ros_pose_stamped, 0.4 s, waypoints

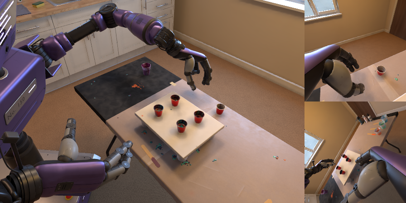R 649 -252 1058, -1 96 -27, 91 -11 -41, 168, tips 26 -19 216, 37 182 218, 7 183 219, -22 184 213, -49 181 180. L 1041 329 862, 27 -37 -89, -77 -64 3, 68, tips 27 -35 218, 41 -129 219, 11 -129 219, -17 -70 115, -37 -69 104. Camera 869 -695 1617, -7 75 -66, 100 9 -1
right_pose: {position: {x: 0.6489, y: -0.2518, z: 1.0583}, orientation: {x: -0.670, y: -0.429, z: -0.322, w: 0.513}}
right_gripper: {position: 0.1680}
right_thumb: {thumb_x: 0.0262, thumb_y: -0.0185, thumb_z: 0.2162}
right_index: {index_x: 0.0369, index_y: 0.1823, index_z: 0.2183}
right_middle: {middle_x: 0.0069, middle_y: 0.1831, middle_z: 0.2193}
right_ring: {ring_x: -0.0219, ring_y: 0.1838, ring_z: 0.2128}
right_little: {little_x: -0.0491, little_y: 0.1807, little_z: 0.1800}
left_pose: {position: {x: 1.0412, y: 0.3292, z: 0.8621}, orientation: {x: 0.882, y: -0.409, z: 0.205, w: 0.113}}
left_gripper: {position: 0.0680}
left_thumb: {thumb_x: 0.0266, thumb_y: -0.0349, thumb_z: 0.2175}
left_index: {index_x: 0.0415, index_y: -0.1287, index_z: 0.2194}
left_middle: {middle_x: 0.0107, middle_y: -0.1295, middle_z: 0.2192}
left_ring: {ring_x: -0.0169, ring_y: -0.0702, ring_z: 0.1153}
left_little: {little_x: -0.0372, little_y: -0.0687, little_z: 0.1041}

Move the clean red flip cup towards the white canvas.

right_pose: {position: {x: 0.6487, y: -0.2518, z: 1.0585}, orientation: {x: -0.668, y: -0.430, z: -0.322, w: 0.514}}
left_pose: {position: {x: 1.1236, y: 0.2690, z: 0.8636}, orientation: {x: 0.871, y: -0.425, z: 0.220, w: 0.109}}
left_gripper: {position: 0.0683}
left_thumb: {thumb_x: 0.0267, thumb_y: -0.0347, thumb_z: 0.2175}
left_index: {index_x: 0.0414, index_y: -0.1294, index_z: 0.2194}
left_ring: {ring_x: -0.0170, ring_y: -0.0702, ring_z: 0.1155}
left_little: {little_x: -0.0372, little_y: -0.0688, little_z: 0.1034}
